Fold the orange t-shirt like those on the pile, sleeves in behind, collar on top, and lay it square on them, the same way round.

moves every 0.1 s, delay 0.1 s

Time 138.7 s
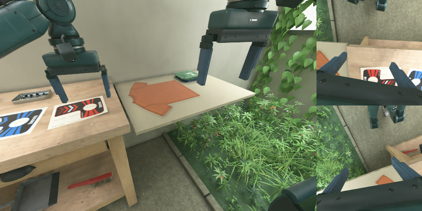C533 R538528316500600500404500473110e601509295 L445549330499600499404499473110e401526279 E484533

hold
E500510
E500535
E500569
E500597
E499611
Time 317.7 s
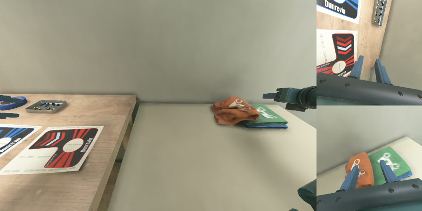C530 R599562380499546589599512495054e624545261 L384550306488562578500421562030e371528191 E472530

E378490
E406493
E442496
hold
hold
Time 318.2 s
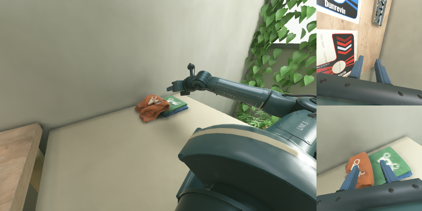C528 R516562409458546578590512542054e594546315 L360551244454562564471421555030e402529136 E445528

hold
hold
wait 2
R499502502498499501503
R497504505496498503505
R496506507495498504500
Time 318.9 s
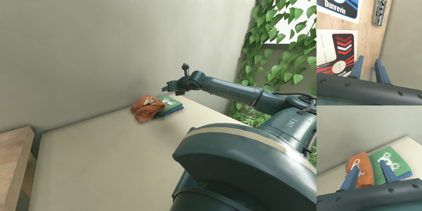C528 R514563409456547577589513543057e593545316 L360551242453562563470421554030e403529135 E444528

R496507507495497504500
R496507508494497504500
R495507508494497505504
R495506509494497505500
R495507509493496505500
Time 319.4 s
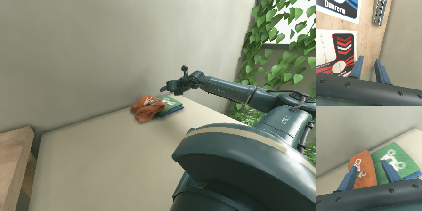C528 R512566413448550569585524546063e591545320 L360551242453562563470421554030e403529135 E444528

R495507509493496506500
R494508509493496506504
R495508510493497505500
R495508510493497505500
R495507509493496506500
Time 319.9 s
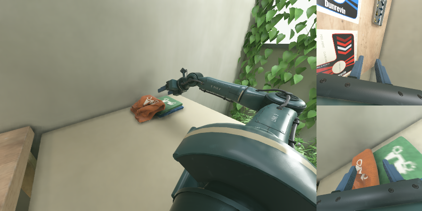C528 R509570418438552559578539548067e587547326 L360551242453562563470421554030e403529135 E444528

R495507509493496506504
R495508509493497505500
R495507508494497504500
R496507507494497504500
R496506507494497504505
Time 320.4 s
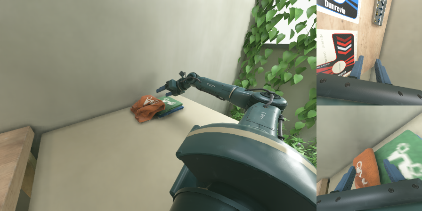C528 R506574423429552547570553547071e581549331 L360551242453562563470421554030e403529135 E444528

R496505507495498504500
R496504506496498503500
R498502503498499502500
hold
R501500500
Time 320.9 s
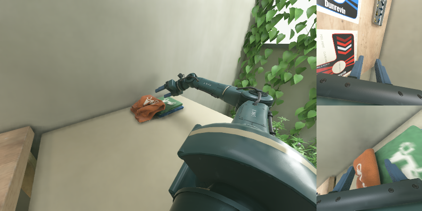C528 R504576426424551540564561546076e577549336 L360551242453562563470422554030e403529135 E444528

hold
hold
R499503501
R498506503
R497508505
R497509505
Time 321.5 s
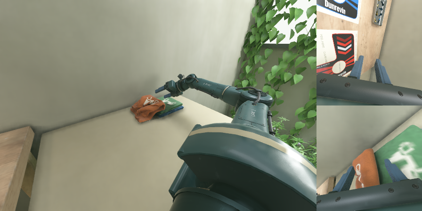C528 R504577426424551540565561546076e576549336 L360551242453562563470421554030e403529135 E444528

R497509505
R497509505
R497509504
R497508503499500500489
R497505501
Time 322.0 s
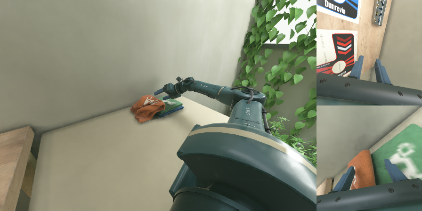C528 R502582429424551540564561546076e573549338 L360551242453562563470421554030e403529135 E444528

R496504498500500500484
R495504496
R496505496500500500487
R496505497
R496504497500500500487
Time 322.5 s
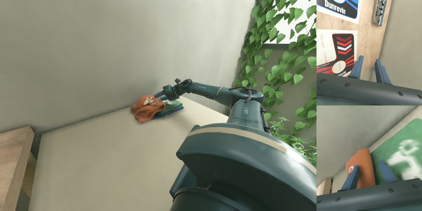C528 R500585428423551540564562545045e573549339 L360551242453562563470421554030e403529135 E444528

R495503496
R495504496500500500487
R495504497
R495504497500500500490
R495504496500500500490
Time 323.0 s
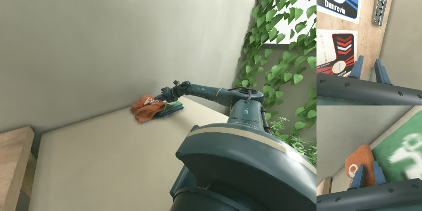C528 R497587427423551540564562545017e573549339 L360551242453562563470421554030e403529135 E444528

R496505496500500500493
R497504497500500500494
R497503498
hold
hold
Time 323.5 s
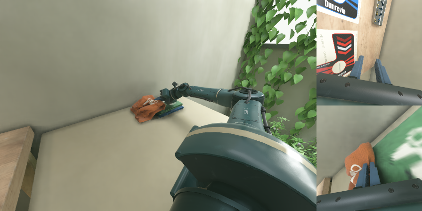C528 R495588425423550540564562545006e573549338 L360551242453562563470421554030e403529135 E444528

R499501500500500499490
hold
hold
R500501500
R500500500
R500498500
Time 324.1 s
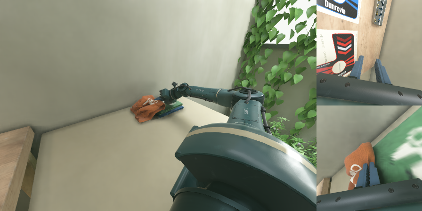C528 R495589425424551540565561545005e573549338 L360551242453562563470421554030e403529135 E444528

R500495500501500499500
R500492501501500498500
R500490501502500498500
R500489501502500498500
R501487501502500498500
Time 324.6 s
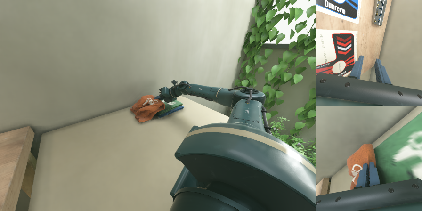C528 R495586425425552541566559547004e574549338 L360551242453562563470421554030e403529135 E444528

R500486500502500497500
R499485499503500495500
R498484499504500494500
R498482499504500495500
R497481499504500495500
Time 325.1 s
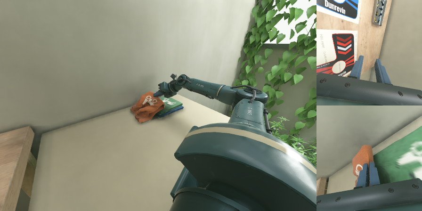C528 R495577425430556544571550550004e574548338 L360551242453562563470421554030e403529135 E444528

R496480498505500495500
R496479497505500494500
R496479497504500494500
R496480498504500494500
R496481498504500495500
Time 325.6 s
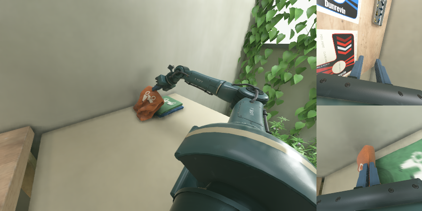C528 R493567424435559548575540553004e573547338 L360551242453562563470421554030e403529135 E444528

R496481498504500495500
R496482497504500495500
R496483497503500496500
R497483498503500496500
R496482498503500495500
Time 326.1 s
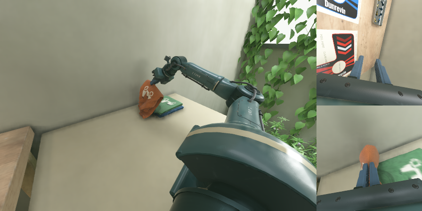C528 R491558422441562552578529555004e571547340 L360551242453562563470422554030e403529135 E444528

R496482497503500495500
R496483496504500496500
R496484496504500496500
R495484497503500496500
R495484497503500495500
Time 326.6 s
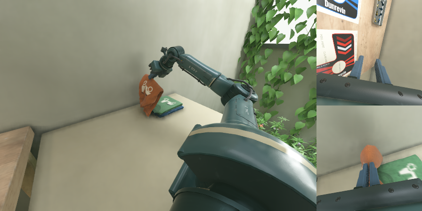C528 R489548421446563556580519556004e567546343 L360551242453562563470421554030e403529135 E444528

R496484497503500495500
R496484497503500496500
R497490498
R499497499501500499500
hold
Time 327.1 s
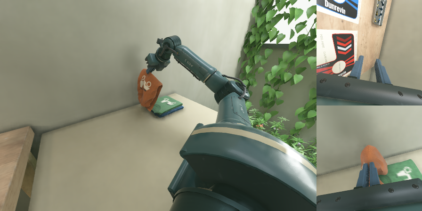C528 R487541419450564558581511557004e563545345 L360551242453562563470421554030e403529135 E444528

hold
hold
hold
hold
hold
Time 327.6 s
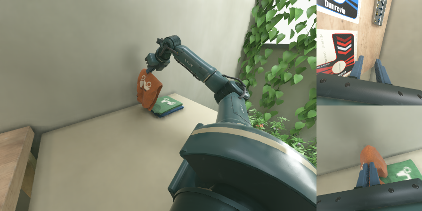C528 R487541419451564559581510557004e563545345 L360551242453562563470421554030e403529135 E444528

hold
hold
hold
hold
hold
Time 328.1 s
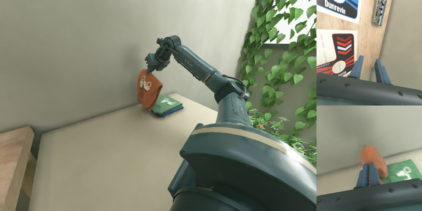C528 R487541419451564559581510557004e563545345 L360551242453562563470421554030e403529135 E444528

hold
hold
hold
hold
hold
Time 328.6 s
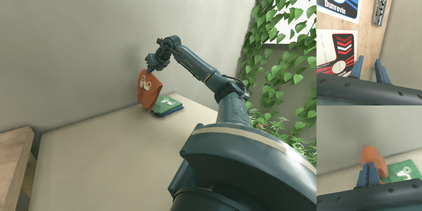C528 R487541419451564559581510557004e563545345 L360551242453562563470421554030e403529135 E444528

hold
hold
hold
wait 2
R497500497499500499500
R493500493498499498500
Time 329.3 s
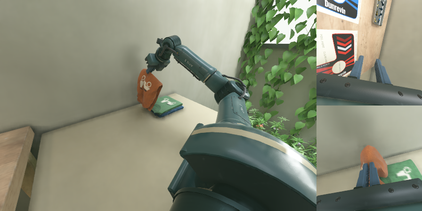C528 R487541419451564559581510557004e563545345 L360551242453562563470421554030e403529135 E444528

R490500490497499497500
R490500489496500496500
R489500488496500496500
R489500487496500496500
R488500486496499496500
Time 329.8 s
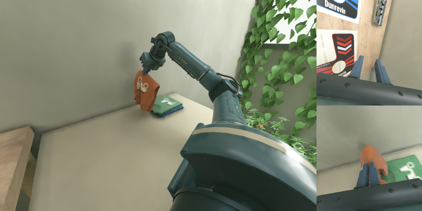C528 R482541413454571554581509557004e558544347 L360551242453562563470422554030e403529135 E444528

R488500486496499496500
R487500486495499496500
R487500486495500496500
R488500486495500496500
R489500486496499496500
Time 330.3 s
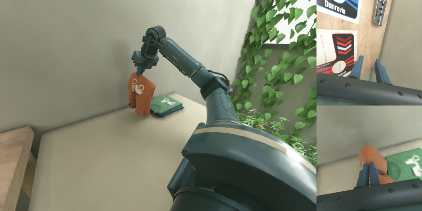C528 R475541406459578547582508557004e551542350 L360551242453562563470422554030e403529135 E444528

R489500487496499496500
R489500488496500496500
R491500490497500497500
R493500492498500497500
R496500495498500498500
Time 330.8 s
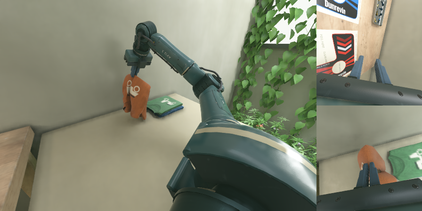C528 R469541400464584541582507557004e544540352 L360551242453562563470422554030e403529135 E444528

hold
hold
hold
hold
hold
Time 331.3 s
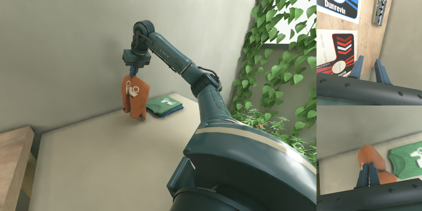C528 R469541399465585540582507557004e542539352 L360551242453562563470421554030e403529135 E444528

hold
hold
hold
hold
hold
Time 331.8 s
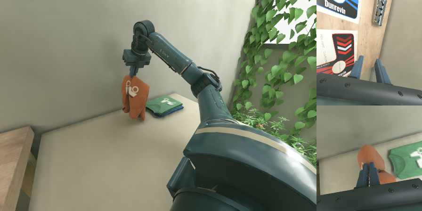C528 R469541399465585540582507557004e542539352 L360551242453562563470421554030e403529135 E444528

hold
hold
hold
hold
R483498487502500501500
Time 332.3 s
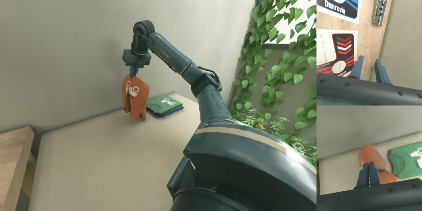C528 R469541399465585540582507557004e542539352 L360551242453562563470421554030e403529135 E444528

R466497474504500503500
R460496470505500503500
R463497472504500503500e481495502
R467497475504500503500e483494501
R469497477504500504500
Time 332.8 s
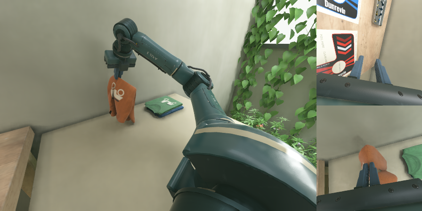C528 R452540386462580546582506557004e535539353 L360551242453562563470422554030e403529135 E444528

R472498479504500504500
R475498481504500503500
R479498484504500503500
R481498487504500503500
R485499490504500503500
